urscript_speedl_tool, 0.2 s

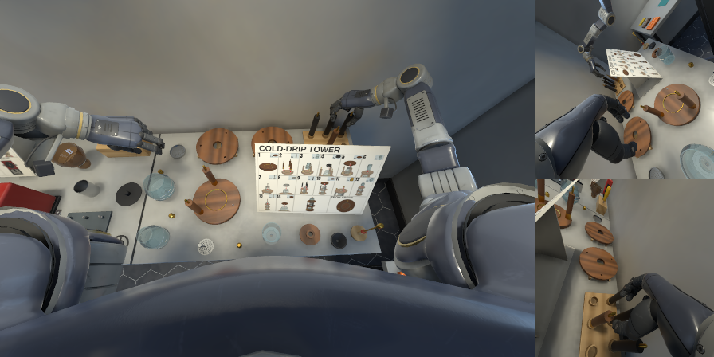R 276 568 489, -5 100 1, -89 -5 46, 44, tips 15 18 125, 23 77 125, 6 76 125, -10 40 66, -22 39 59. L -338 465 294, 4 97 25, -100 5 -5, 44, tips 15 -17 124, 24 -76 125, 6 -76 125, -10 -41 66, -21 -39 60. Base. Head -3 66. Camera 767, 0 91 41, 100 0 0

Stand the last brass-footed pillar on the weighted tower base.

speedl(in_tool([-0.002, 0.001, 0.028, 0.00, 0.00, -0.02]), a=5) # right
rq_move(139) # right
set_thumb([0.000, 0.000, 0.000]) # right
set_index([0.000, 0.000, 0.000]) # right
set_middle([0.000, 0.000, 0.000]) # right
set_ring([0.000, 0.000, 0.000]) # right
set_little([0.000, 0.000, 0.000]) # right
speedl(in_tool([-0.009, 0.136, -0.067, -0.17, 0.64, -0.92]), a=5) # left
rq_move(138) # left
set_thumb([0.000, 0.000, 0.000]) # left
set_index([0.000, 0.000, 0.000]) # left
set_middle([0.000, 0.000, 0.000]) # left
set_ring([0.000, 0.000, 0.000]) # left
set_little([0.000, 0.000, 0.000]) # left
set_base([0.000, 0.000, 0.00])
set_head([0.00, 0.00])
